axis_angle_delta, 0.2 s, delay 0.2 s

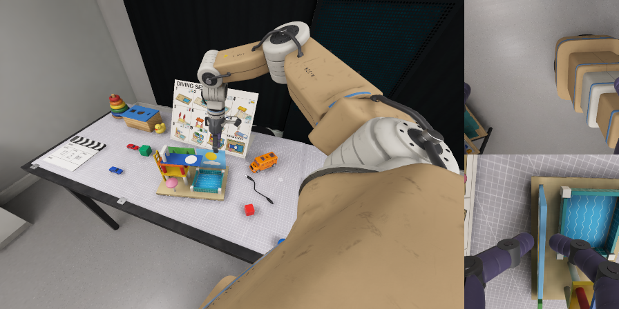R 453 -424 894, 1 4 -100, -55 83 3, 13, tips 0 -15 146, 0 14 147. L 405 356 1135, 0 0 -100, 0 -100 0, 126, tips 0 75 146, 0 -74 147. Base. Head -50 45. Camera 75 -63 1375, 45 -54 -71, -77 -64 0

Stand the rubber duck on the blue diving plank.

right position: -1.0 -1.8 2.8; rotation: -0.09 -0.39 -0.92 24.8; gripper: 5.9; thumb: 0.0 -2.3 0.0; index: 0.0 2.3 0.0
left position: -0.1 0.0 0.0; rotation: -0.13 -0.99 -0.03 0.1
base: 0.0 0.0 0.0
head: 0.2 0.0
